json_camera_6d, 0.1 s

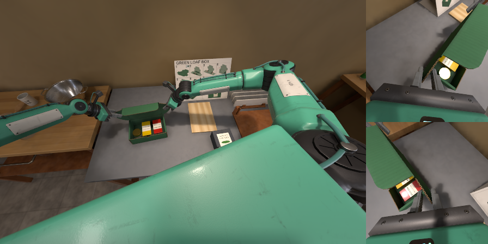R -106 -98 759, -58 29 76, 26 -82 50, 23. L -384 -47 727, 44 9 89, 66 65 -39, 22. Base. Head -22 57. Camera 758, 0 -54 -84
{"right": {"position": [-0.106, -0.098, 0.759], "rotation": [-0.774, -0.489, -0.402, 0.259, -0.824, 0.504], "gripper": 0.023}, "left": {"position": [-0.384, -0.047, 0.727], "rotation": [0.612, -0.758, -0.226, 0.657, 0.646, -0.388], "gripper": 0.022}, "base": [0.000, 0.000, 0.000], "head": [-0.387, 0.995]}

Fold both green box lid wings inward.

{"right": {"position": [-0.107, -0.098, 0.759], "rotation": [-0.774, -0.490, -0.401, 0.259, -0.823, 0.505], "gripper": 0.017}, "left": {"position": [-0.384, -0.046, 0.726], "rotation": [0.611, -0.758, -0.228, 0.657, 0.647, -0.387], "gripper": 0.016}, "base": [0.000, 0.000, 0.000], "head": [-0.385, 0.994]}
